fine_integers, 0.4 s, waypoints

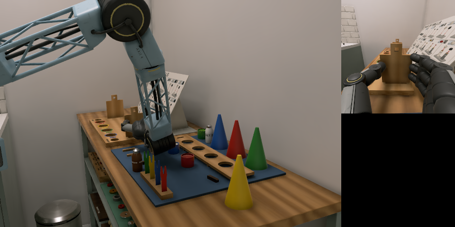R 751 69 91, 42 91 1, 91 -42 -2, 62, tips 0 -45 176, 30 39 178, 0 40 178, -30 41 178. Base. Camera -74 -921 411, 70 68 -22, 69 -72 -4
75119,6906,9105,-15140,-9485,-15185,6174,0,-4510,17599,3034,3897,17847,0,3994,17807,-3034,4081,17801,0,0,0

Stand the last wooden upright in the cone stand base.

75048,6842,8562,-15143,-9480,-15182,4674,0,-2312,17099,3034,2797,17545,0,2892,17607,-3034,2977,17603,-13,0,0
